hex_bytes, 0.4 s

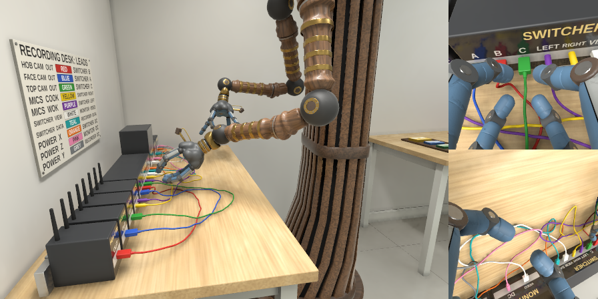R -35 271 1415, -13 88 -45, -65 -42 -64, 33, tips 0 -27 163, 144 0 159, 0 26 163, -146 0 158. L -253 353 1018, -85 51 -16, -45 -51 73, 40, tips 0 30 179, 30 0 179, 0 -30 179, -29 0 179. Base. Camera 436, -1 25 97, 100 3 0

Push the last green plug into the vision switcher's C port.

8068017FF800800800D478008008008008008008008008008008008008397FB4038C77147F3A4A8008B38008B28007FF80074E7FF7418007FE800800800
